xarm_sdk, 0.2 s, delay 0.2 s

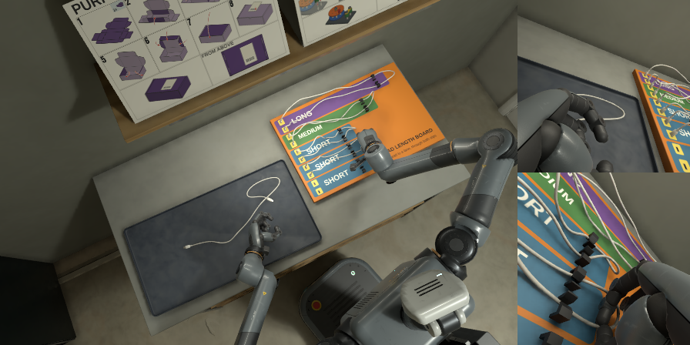R 498 -378 26, -11 -22 -97, 91 -42 0, 0, tips 18 37 109, 24 51 110, 6 45 64, -14 42 56. L 485 79 83, -12 -84 -53, -98 2 19, 10, tips 17 -28 107, 26 -64 109, 6 -44 75, -13 -40 67. Base. Camera 286 218 1508, 25 -14 -96, -63 -77 -5
right.set_servo_cartesian([497.7, -378.4, 26.2, -179.8, 14.3, 65.1])
right.set_gripper_position(0)
right.move_thumb(17.6, 37.1, 108.5)
right.move_index(24.2, 50.8, 110.1)
right.move_middle(5.6, 45.2, 63.7)
right.move_ring(-13.5, 42.4, 56.2)
left.set_servo_cartesian([485.4, 78.5, 83.3, 160.0, -55.9, -74.5])
left.set_gripper_position(84)
left.move_thumb(17.3, -28.2, 107.4)
left.move_index(25.6, -64.5, 108.6)
left.move_middle(5.6, -44.0, 74.9)
left.move_ring(-13.1, -40.3, 66.6)
base.move(0.0, 0.0, 0.0)

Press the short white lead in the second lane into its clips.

right.set_servo_cartesian([484.8, -376.5, 25.9, -179.8, 13.5, 60.1])
right.set_gripper_position(1)
right.move_thumb(18.5, 45.2, 104.4)
right.move_index(23.3, 42.4, 104.9)
right.move_middle(5.6, 45.3, 63.7)
right.move_ring(-13.3, 41.7, 56.9)
left.set_servo_cartesian([485.4, 78.3, 83.5, 160.1, -55.9, -74.5])
left.set_gripper_position(89)
left.move_thumb(17.2, -28.1, 107.4)
left.move_index(25.9, -64.8, 108.6)
left.move_middle(5.6, -44.1, 74.3)
left.move_ring(-13.3, -40.3, 66.3)
